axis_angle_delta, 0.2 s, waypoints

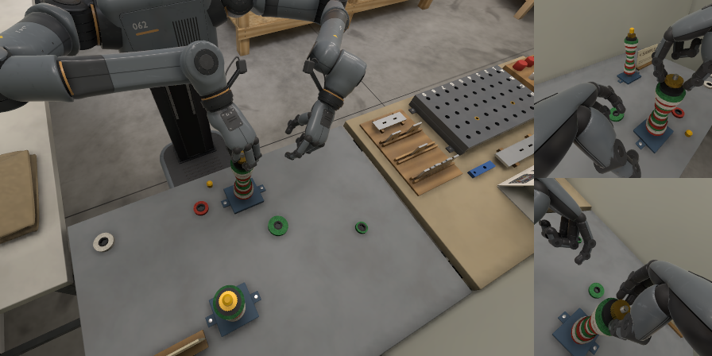R 535 38 1027, 0 -1 -100, 98 20 0, 33, tips 17 22 123, 26 71 124, 6 73 125, -13 42 57. L 533 173 993, -29 -49 -82, -91 40 9, 39, tips 17 -8 116, 27 -84 117, 6 -43 75, -13 -40 66. Camera 873 -101 1555, -42 27 -87, 45 89 6

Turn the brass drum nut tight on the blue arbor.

right position: -0.1 -0.1 -0.1; rotation: 0.01 0.01 1.00 26.0; gripper: 3.5; thumb: 0.0 -0.1 0.0; index: 0.0 0.0 0.0; middle: 0.0 0.0 0.0; ring: 0.0 -0.1 0.5
left position: 0.0 0.0 0.0; gripper: 3.8; thumb: 0.0 0.0 0.0; index: 0.0 0.0 0.0; middle: 0.0 0.0 0.0; ring: 0.0 0.0 0.0
